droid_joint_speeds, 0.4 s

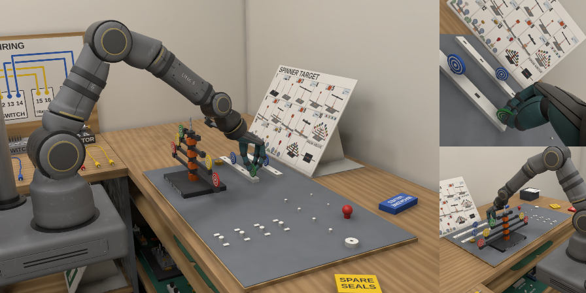R joints -10 25 -5 105 -9 13 15, 564 57 51, 0 0 -100, 100 0 0, 3, tips 12 31 105, 20 46 106, 6 47 105. Torso joints 492. Base. Camera -5 -1045 487, 38 88 -29, 91 -41 -4

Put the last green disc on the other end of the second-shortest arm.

[0.03, -0.14, 0.04, -0.03, 0.02, 0.17, -0.04, 1.00, 0.005, 0.025, -0.009, -0.003, -0.010, -0.005, -0.002, -0.010, -0.005, 0.000, 0.000, 0.000, 0.000]
